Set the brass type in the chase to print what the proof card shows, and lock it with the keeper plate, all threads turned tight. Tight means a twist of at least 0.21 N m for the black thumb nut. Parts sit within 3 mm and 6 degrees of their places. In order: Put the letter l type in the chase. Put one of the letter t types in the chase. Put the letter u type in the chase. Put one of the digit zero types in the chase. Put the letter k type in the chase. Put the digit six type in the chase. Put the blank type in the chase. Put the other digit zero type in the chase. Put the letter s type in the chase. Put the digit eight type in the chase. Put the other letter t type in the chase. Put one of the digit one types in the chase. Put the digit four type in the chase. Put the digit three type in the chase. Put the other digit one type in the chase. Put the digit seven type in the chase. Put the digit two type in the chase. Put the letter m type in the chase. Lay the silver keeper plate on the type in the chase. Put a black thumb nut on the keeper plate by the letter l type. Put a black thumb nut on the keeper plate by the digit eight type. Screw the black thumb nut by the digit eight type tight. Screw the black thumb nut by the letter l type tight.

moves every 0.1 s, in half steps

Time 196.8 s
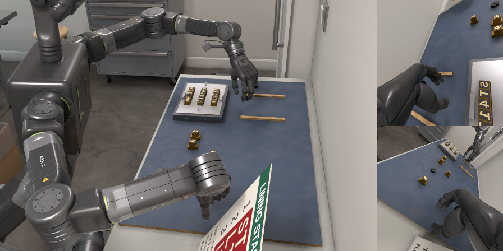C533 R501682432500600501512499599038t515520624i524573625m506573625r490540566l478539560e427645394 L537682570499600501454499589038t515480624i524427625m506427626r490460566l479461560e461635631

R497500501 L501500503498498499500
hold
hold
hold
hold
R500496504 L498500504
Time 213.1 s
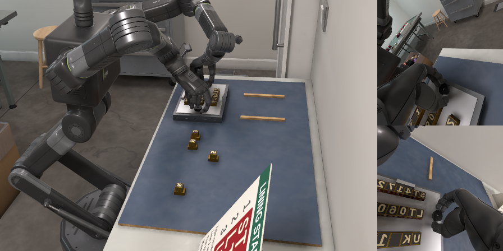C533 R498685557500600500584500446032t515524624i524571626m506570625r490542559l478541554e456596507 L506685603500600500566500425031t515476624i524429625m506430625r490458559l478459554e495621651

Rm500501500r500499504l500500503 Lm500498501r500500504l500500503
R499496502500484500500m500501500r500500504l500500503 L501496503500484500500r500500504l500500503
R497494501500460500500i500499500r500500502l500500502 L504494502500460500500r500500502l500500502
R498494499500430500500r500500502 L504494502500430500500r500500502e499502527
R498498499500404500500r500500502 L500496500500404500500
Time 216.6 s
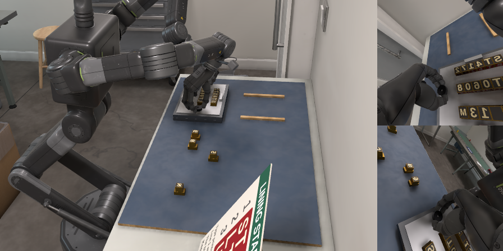C533 R499684557500600500411500455023t516527624i524564626m506566625r490540566l479539560e472621515 L507684603500600499402500481023t515473624i524435625m506434626r490460566l479461560e482596667

R497498501500522500500t500506499i499497499m500498499r500500499e497498494 L497500501500520500500t501483495i499507498m499509496r500500497l500500498
R497498501500550500500t501517495i498491497m500492497r500500497l500500498 L497500501500548500500t501486496i499505498m499508497l501500497
R497498501500580500500t503526490i498487495m499488494e490508467 L497498501500580500500i499506498r500500497
R497498501500598500500t503522492i498489496m499490495r500500497l501500497 L499498502500600500500t501484495i499507498m500509497r500500497l501499497
R498498499500596500500t502521493i498488497m499490496r500500497l501501497 L499498502498598499500t501482494i499508498m500510496r500500497
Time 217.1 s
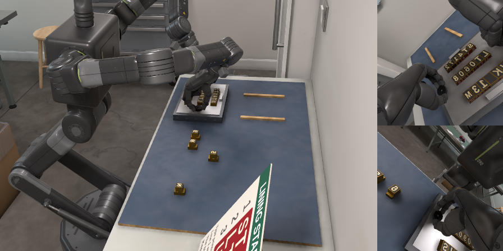C533 R499685557500600500401500514018t515530624i524563625m505564624r490540563l479539557e470622508 L507684603499600500409499541019t516470624i523437625m506436625r490460562l479461556e479600682

R498496499500586500500t502519494i498489497r500500497 L499498502498588499500t500480493r500500497l500500498e473510558
R498496499503578499500m500491497r500500497l500500498 L500498500500580500500t500481494r500500497l500500498
R498498499503568499500t502516495i498491497m501492498r500500497l500500498 L500498500498568499500t499483494m500509497l500500498
R498498499502560501500t502513496i498492497m501494498l500500498e469494456 L501498498498560499500t499483495i499507498r500499497l500499498e498524524
R498498499500556500500t502511497i498493498m501495498r500501497l500501498 L501498498498556499500t499484495i499506498m500508497l500499498e509550530
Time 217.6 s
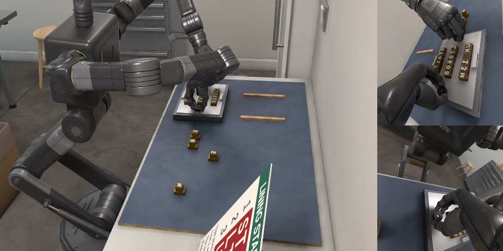C533 R498684557500600500430500571019t515529624i524562625m506564625r490540559l479540553e463623495 L506684604500600501452499588019t516471624i523437625m506436625r491459558l479460553e475603693

R498498499500556500500t502509498i499495499m500496499l500501498 L501498498498556499500t499485496i499505499m500507498e518578535
R498498499500562500500t501508498 L501498498500562500500t499486496i500504499m500506498r499499499l500499499e524598531
R498498499501570498500r500501499l500501499 L501498498499570502500i500503499m500505498e529606518
R498498499501576498500l500501499e452490454 L501498498497576501500t498488496r499499499l500499499e530598498
R499498497500588500500t501508499m500497499r499501499 L501498498497590501500t498489497i499502500m500504499r500498499e538580473
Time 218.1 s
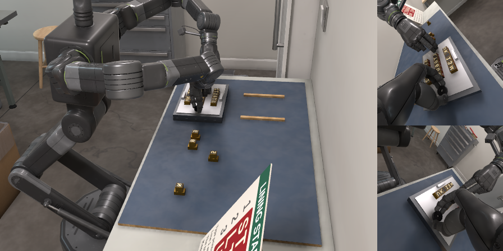C533 R498684558500600500485500599020t515528624i524563626m506564625r490541557l478541551e452619484 L507684604500600500512500599020t516471624i524437625m506436625r490458556l478458551e481626698

R499498497500602500500i499496499r499502499 L500498496500602500500
R498498499501602498500t502507499e447420494 L500498496500602500500t498486496i499504499m500506498
R498500499501592498500t502506499m500497499r500501500 L500498496499594502500
R498500499500580500500t502504499i499497499m500498499r500500501l501499501 L498498495499582502500t497488497m500505498
R498498499500560500500t501503499m500499499r500499503l501499502e485396574 L498498495500562500500
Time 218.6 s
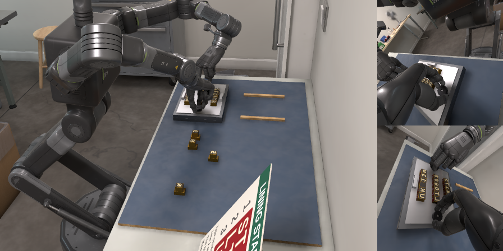C533 R499684558500600500563500578021t515528625i524563626m506564625r490542557l478541551e441597487 L507684604500600499581500558020t516471624i523437625m506436625r490457556l478458551e491635683

R496498498500542500500t501502499i499498499r500499504l501499503e490442547 L498498495500544500500
R497498496500536500500t501504499i499497499l500499503e496474525 L497496494500536500500t497487496
R497498496500534500500t502508498i499496499m500496499e499486515 L497496494502534501500
R496498498500534500500t502512497i498493498m500494498r500500499l500500499e502500501 L497498494502534501500e510488465
R498498499500534500500t502514496i498491497m500492497r500501497 L497498494500534500500
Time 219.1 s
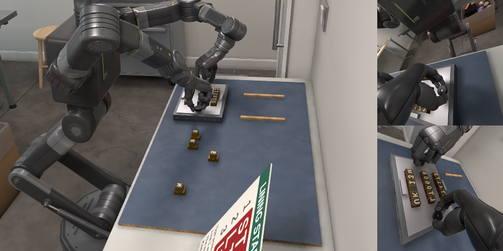C533 R498684558500600500584500554020t516529624i524563626m506565625r490542560l478540554e440589494 L507684604500600499596501529020t516471624i524436625m506435625r490457556l478458551e494635674

R498500499500546500500l501501498e515540472 L495496493501546498500
R498500499500572500500r500501498l500501498e531562469 L495498493501570498500t497486496i499505498m500507497e514494437
R497498496501594498500m500493498r500501498e548550499 L496498491501594498500e514484424
R497498496501606498500 L496496491500608500500e506452417
R498498499500606500500t501514496l500501499 L495496493500606500500t497484495i499506499e499434422
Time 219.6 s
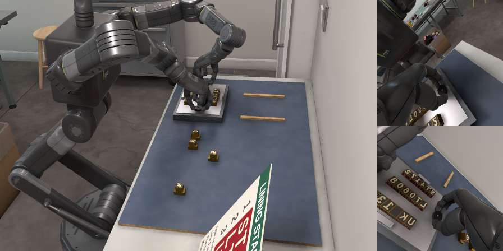C533 R499685558500600500598500483019t517529624i524563625m506564625r490543556l478541551e449598494 L508685604500600499590499456020t516471624i524436625m506435625r490457556l478458551e497630660

R498498499500590500500 L494496494503590499500t497482494i499508498m500508497e494442440
R496498498500564500500 L494496494503564499500m500509497e492454457
R496498498500534500500t500513497 L494496494502534501500e494474478
Rt500512497m500494498 Lt498483495i499507498e497488489
Ri499492498 L493498496500502500500t498484495m499509497
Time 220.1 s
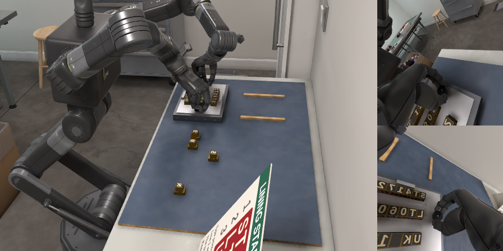C533 R499685558500600500584500446019t516529624i524563625m506564625r490543556l478542551e456596506 L508684604500600500566500425019t515470624i524437625m507435626r490457556l478458551e495620651

Rt500511497i499493498m500495498 Lt498485495i499506498
Rt500510497 Lt498486496m499508497
Rt500507498i499496499m500497499 Lt498490497i499504499m500506498
Rt500502500i499499500m500499500 Lt500497500i500501500m500502500
Rt500499500i500501500m500501500 Lt500501500i500499500m500499500
Rt500499500i500501500m500501500 L493496496t500501500i500499500m500499500
Rt500498500i500502500m500502500 Lt499501500i500498500m500498500
R498498499t500498500i500502500m500502500 Lt499502500i500498500m500497500
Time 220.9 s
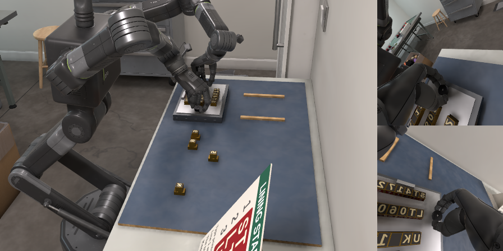C533 R498685557500600500584500446024t516527624i525565626m506566625r490543556l478542551e456596506 L507684603500600499566500425024t515473624i525434625m507434626r490457556l478458551e495620651

Rt500495500i499506500m500505500r500499502l500499501 L496498498t499504500i500495500m500495500r500501502l500501501
Rt499496500i499506499r500497503l501498503 Lt500504500i499495500r500502504l500502504
Ri499504500r500497505l501498506 Li499497500r500504505l500501503
Ri500501500r500499506l501499504 Lr500502506l501501506
R499498502500496500500r500500505 L499498502500494500500r500500504l501500503
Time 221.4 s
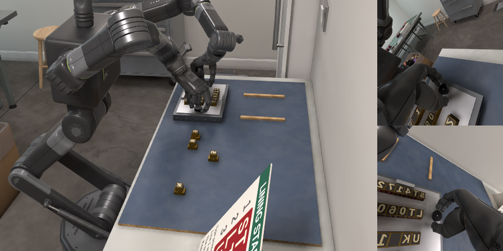C533 R498685557500600500584500446033t515523624i524571626m506571625r490540561l479540556e456596506 L507684603500600500566500425033t515477624i524429625m507429626r490460561l478460555e495620651

R497498501500476500500r500499503l500500502 L499498502500474500500r500499503l500500503
R497498501500448500500r500500502 L499498502500450500500r500500502l500500502
R498498499500418500500r500500502e459516425 L497498501500420500500r500500502e501506532
R498498499500400500500l500500502 L497498501500400500500r500500502
R496496498501402498500e445524420 L499496502500400500500l500500501e495502559
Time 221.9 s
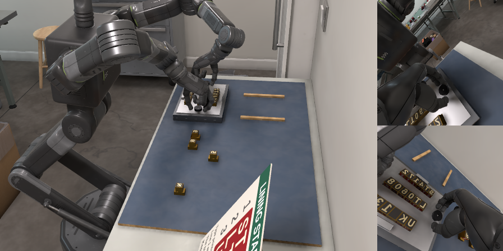C533 R498685557499600500600501498033t515523624i524571626m506571625r490540565l478540558e448599492 L507684603500600500596500471033t515477624i524429625m507429626r490460565l478460558e495621658

R496498500501410498500e453510447 L499498502499410502500
R497498501500420500500l501499501e466494475 L499496502500420500500
R499498502500432500500 L498498504500432500500l501501501
R502496501501442498500 L499498502498442499500e490512552
R502496501501446498500e497540471 L499498502498446499500
